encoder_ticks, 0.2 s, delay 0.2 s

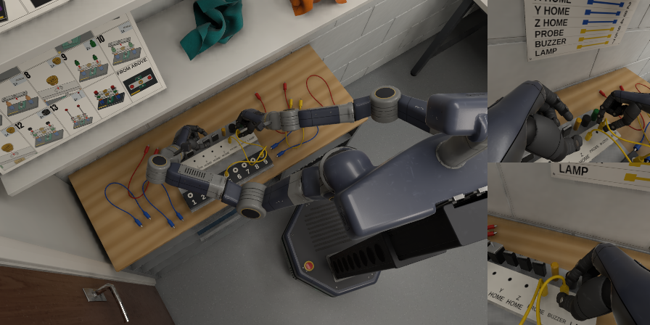R joints -38 61 -76 35 29 -31 90, 443 372 87, -14 53 -83, 96 28 1, 1, tips 16 35 124, 16 58 126, 7 45 63, -10 43 56, -22 41 51. L joints 73 49 -19 52 72 -106 -30, 406 504 198, -3 -72 -70, -100 4 0, 12, tips 15 -28 125, 15 -66 125, 6 -43 74, -10 -40 66, -21 -39 60. Torso joints 638. Base. Camera -116 538 1444, 31 -10 -95, -30 -96 1
1617,2737,1188,2445,2381,1697,3071,1,16,35,124,16,58,126,7,45,63,-10,43,56,-22,41,51,2882,2610,1826,2634,2867,840,1702,12,15,-28,125,15,-66,125,6,-43,74,-10,-40,66,-21,-39,60,638,0,0,2048

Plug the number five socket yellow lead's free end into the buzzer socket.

1617,2733,1188,2444,2370,1702,3081,0,19,52,118,19,41,119,7,45,64,-11,43,55,-21,41,51,2880,2611,1827,2633,2867,842,1703,11,15,-28,124,15,-66,125,6,-43,74,-10,-40,66,-21,-39,60,638,0,0,2048
